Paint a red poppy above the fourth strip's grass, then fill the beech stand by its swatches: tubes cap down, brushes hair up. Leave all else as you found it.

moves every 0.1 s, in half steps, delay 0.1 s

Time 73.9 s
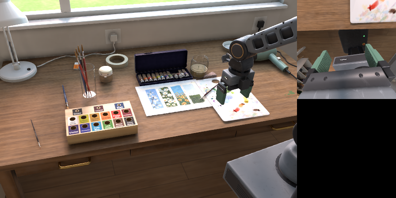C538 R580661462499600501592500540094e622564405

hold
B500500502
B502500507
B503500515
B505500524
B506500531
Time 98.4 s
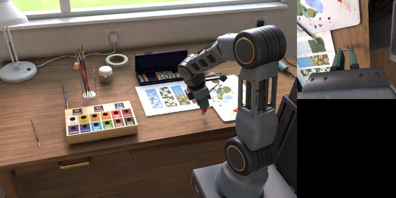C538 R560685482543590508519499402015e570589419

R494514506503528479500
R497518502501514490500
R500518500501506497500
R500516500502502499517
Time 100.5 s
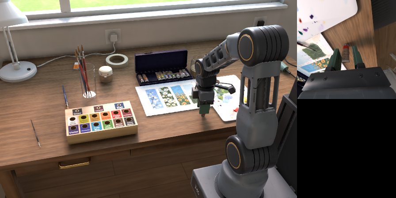C538 R561692483502600500505500400032e576588419

R500500500499500503500
hold
hold
R501498502
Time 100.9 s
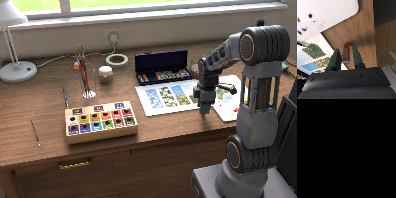C538 R561692483500600500505500400032e576588419

R501496502500500500475
hold
hold
hold
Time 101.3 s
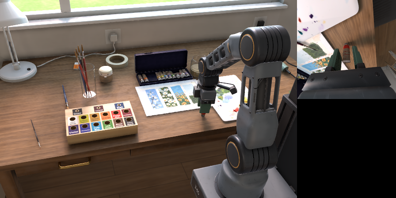C538 R561691483500600500505500400032e576588419

hold
hold
hold
hold
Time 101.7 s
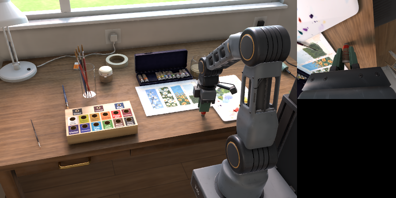C538 R561691483500600500505500400016e576588419

R500500500500500500492
R500504500
R500508500500496500500
R500510500500472500500
R500514500500444500500
R500514500498416501500
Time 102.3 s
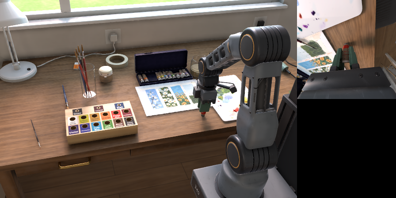C538 R561691483500600500524500403016e576588420

R500514500498398501500
R500512500500388500500
R498512501501386502500
R498512501499386503500
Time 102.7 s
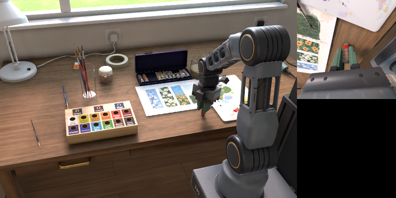C538 R562691483501600500585499447016e576588420

R499512503499386503500
R498512501499386503500
R498512501498386501500
R497512499498386501500
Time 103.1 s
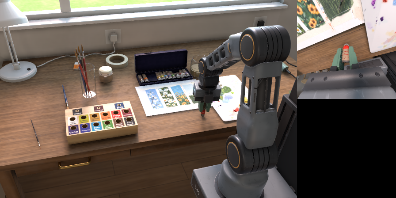C538 R562691484501600500597499526016e576588420

R497512499498386501500
R496512498499386503500
R496512498498386501500
R498512497498386501500
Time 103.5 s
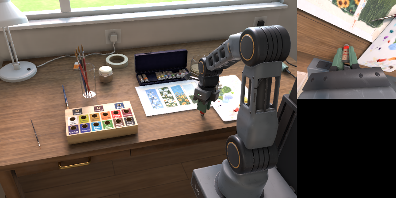C538 R562691484500600501548499588016e576588419

R499512498498386501500
R501512497498386501500
R501512497498386501500
R499512498497386499500
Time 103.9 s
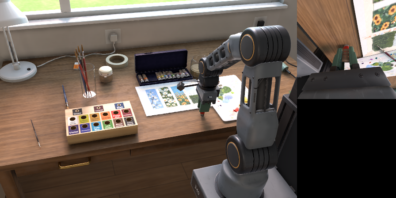C538 R561691484499600501468499595016e576588419

R499512498499386498500
R499512498500386500500
R499512498499388503500
R499512498498398501500
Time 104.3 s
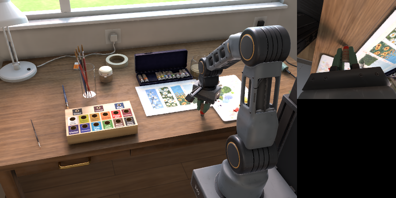C538 R561691484499600500409499542016e576588420

R499512498500412500500
R499512498500446500500
hold
hold
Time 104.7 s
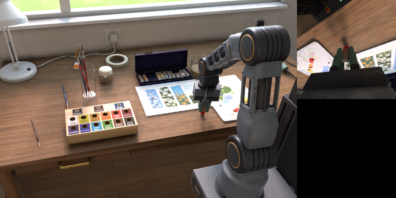C538 R561691484500600500400500502016e576588420

hold
R499504498500502500504
R499498498500512500500
R500498500500546500500
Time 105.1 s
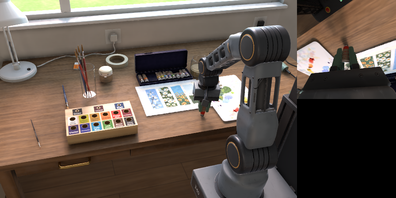C538 R561691484500600500400500506016e576588419

R500498500500580500500
R500498500500600500500
R500498500500608500500
R500500500500610500500
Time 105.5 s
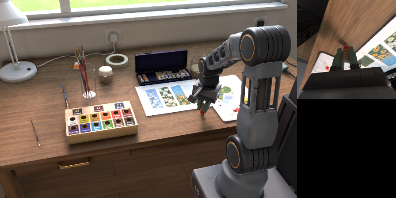C538 R561691484499600500425499567016e576588419

R500500500499610498500
R500500500499610498500
R500500500501610497500
R500500500502610499500
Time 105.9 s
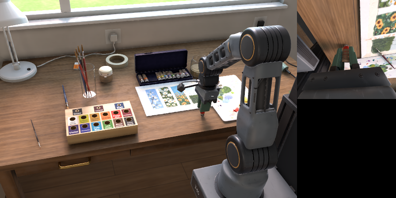C538 R561691484500600500496500600016e576588419

R500500500502610499500
R500500500500610500500
R500500500500608500500
R500500500500610500500
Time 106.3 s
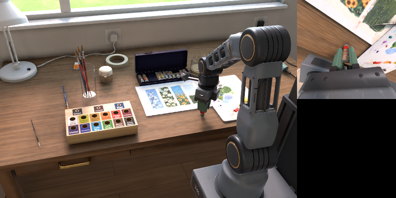C538 R561691484500600501569500573016e576588419

R500500500499610498500
R500500500499610498500
R500500500502610499500
R500500500502610499500
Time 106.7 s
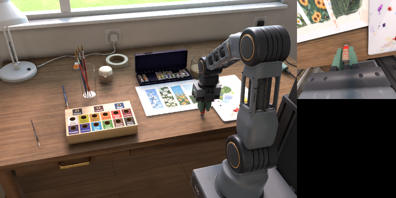C538 R561691484501600500600499501016e576588419

R500500500500610500500
R500500500500610500500
R500498500500610500500
R500498500500610500500
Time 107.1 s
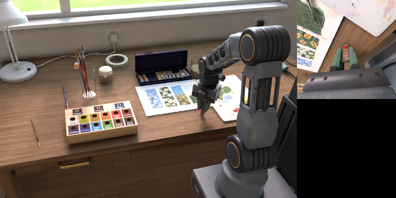C538 R561691483500600500570500429016e576588419

R500500500501610497500
R500500500501610497500
R498500501500610500500
R500500500500610500500
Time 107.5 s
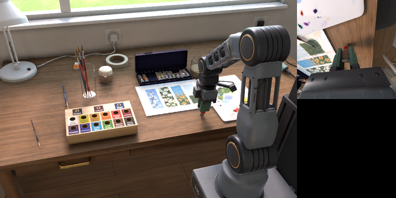C538 R561691484500600499498499400016e576588419

R500500500502610499500
R500500500501610497500
R500500500500606500500
R500506500500584500500
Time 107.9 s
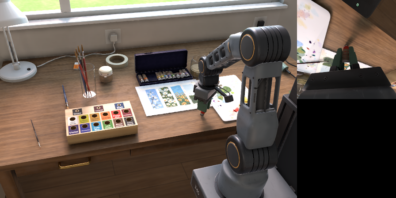C538 R561691484500600500427499431016e576588419

R500510500500552500500
R500510500500492500500
R499508498500436500500
R499508498500404500500
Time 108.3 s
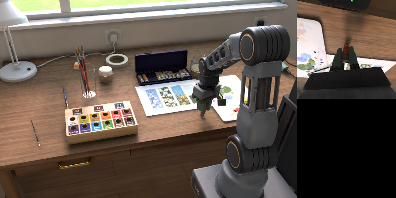C538 R561691484500600500426500432016e576588420

R501508497500392500500
R501508497498388501500
R501508497498388501500
R501508497498388501500
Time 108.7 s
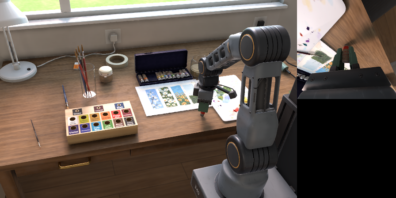C538 R561691484500600500495500400016e576588420

R501508497498386501500
R499508498497386499500
R499508498497388499500
R501508497498388501500
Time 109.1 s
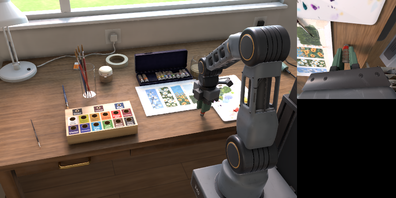C538 R561691484501600500569500427016e576588420

R501508497498388501500
R501508497498386501500
R499506498498386501500
R499506498498386501500
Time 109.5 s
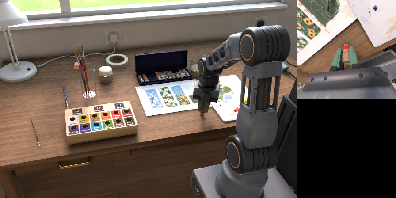C538 R561691484500600501600500499016e576588419

R499506498497388499500
R499506498498388501500
R499508498498388501500
R499508498498386501500
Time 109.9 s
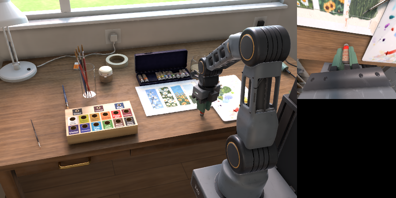C538 R561691484500600501571500570016e576588419

R499506498498386501500
R499506498498388501500
R501506497500388500500
R501506497500388500500
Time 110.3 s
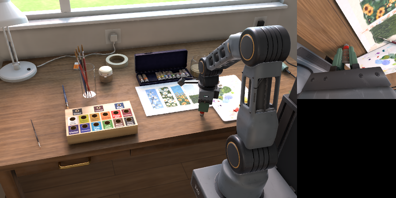C538 R561691484500600501498499600016e576588419

R501506497498388501500
R501506497497386499500
R501506497497386499500
R501506497498388501500
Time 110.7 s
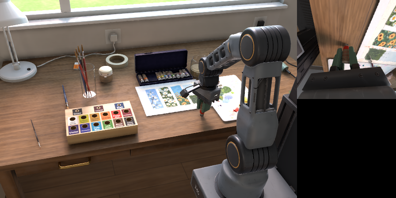C538 R561691484500600501427499568016e576588419

R501506497498390501500
R501500497500406500500
R501492497500428500500
R499480498500458500500
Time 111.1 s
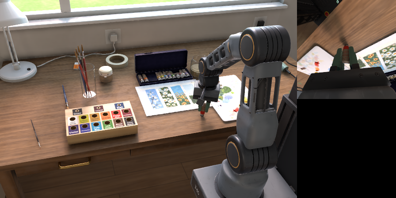C538 R561691483499600500400499509016e576588419

R500470500
R500474500
R500484500
R498492501
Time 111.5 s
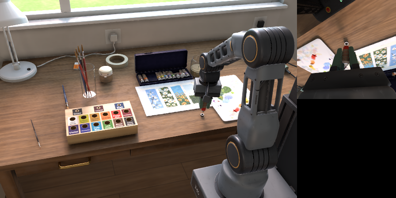C538 R561686483499600500400499502016e577587416

hold
hold
hold
R520500509500508500500
R542500521500518500500
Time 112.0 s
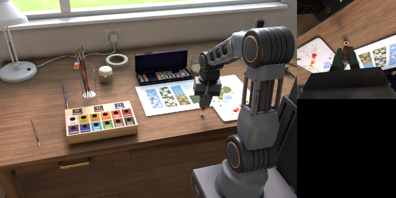C538 R562685484500600500400500502016e577587416

R573500536500530500500
R595500548500540500500
R607500552499544498500
R606502550501544497500
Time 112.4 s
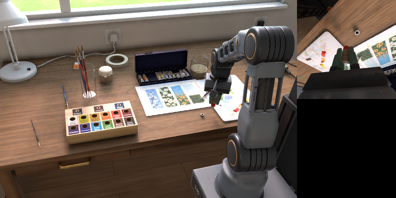C538 R578685492499600500403499526016e581589423

R582512538501534497500
R552520526502522499500
R523520514
R508516505
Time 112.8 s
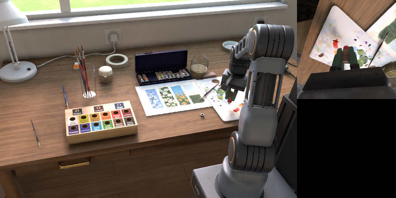C538 R593688499499600500411499546016e584591429

R502510499
R499504498
hold
hold
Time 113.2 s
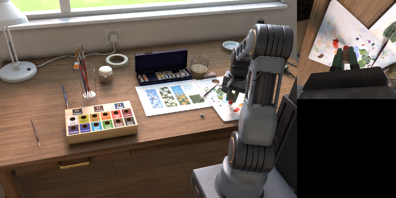C538 R594690499500600501411499546016e584591430

R500500500500500500490
hold
hold
hold
hold
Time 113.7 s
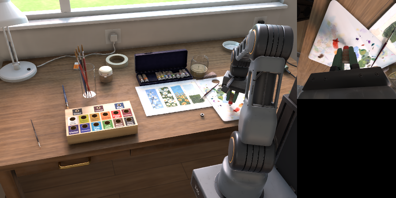C538 R594690499500600501411499546016e584591430

hold
hold
hold
hold
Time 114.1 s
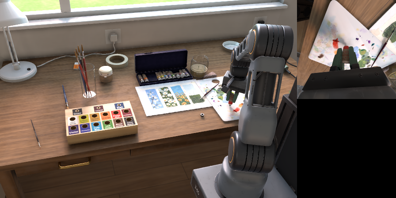C538 R594690499500600501411499546016e584591430

hold
hold
hold
hold
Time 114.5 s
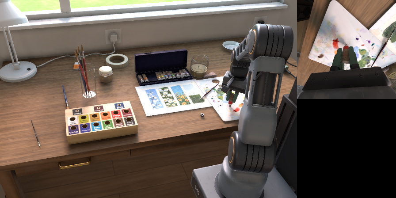C538 R594690499500600501411499546016e584591430

hold
hold
hold
hold
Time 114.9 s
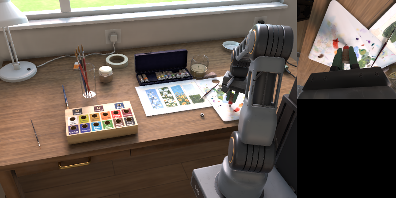C538 R594690499500600501411499546016e584591430

hold
hold
hold
hold
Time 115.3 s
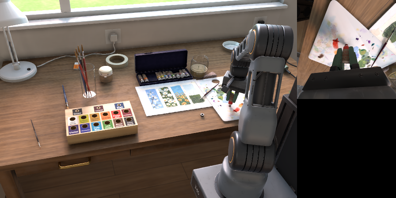C538 R594690499500600501411499546016e584591430

hold
hold
hold
hold
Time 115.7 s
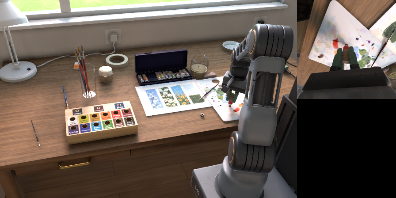C538 R594690499500600501411499546016e584591430

hold
hold
hold
hold
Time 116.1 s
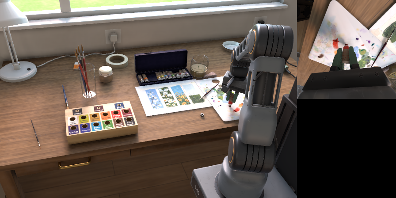C538 R594690499500600501411499546016e584591430

hold
hold
hold
hold
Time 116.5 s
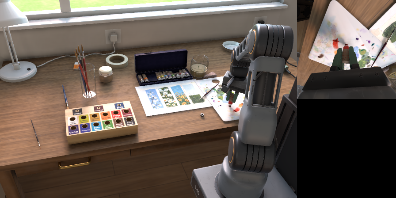C538 R594690499500600501411499546016e584591430

R500500500500500500504
hold
R497500499
R493500497
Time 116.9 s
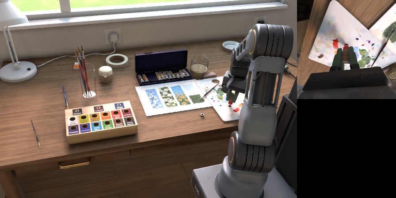C538 R593690499500600501411499546016e584591430

R490496495
R487492494
R479480490498498501500
R468472483498490501500
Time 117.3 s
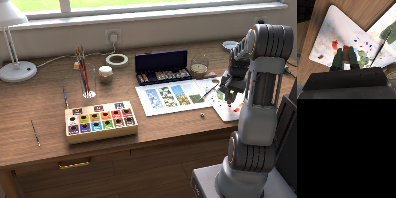C538 R590688497499600500411499546016e583590428

R438478471500474500500
R411492458500460500500
R396498450500452500500
R398500449498452501500
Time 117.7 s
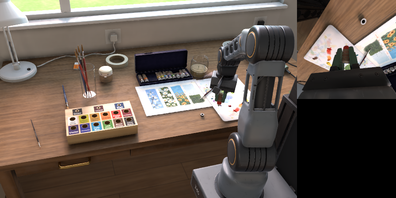C538 R574685490500600500402500522016e579588419

R420502461498462501500
R448502474498476501500
R475502487499488503500
hold
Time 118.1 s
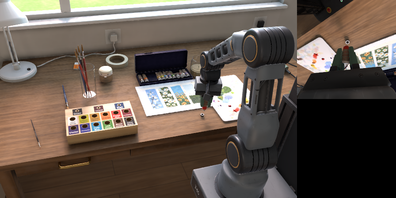C538 R561686483500600500400500502016e577587416

R500500500
hold
hold
R500504500
R500510500
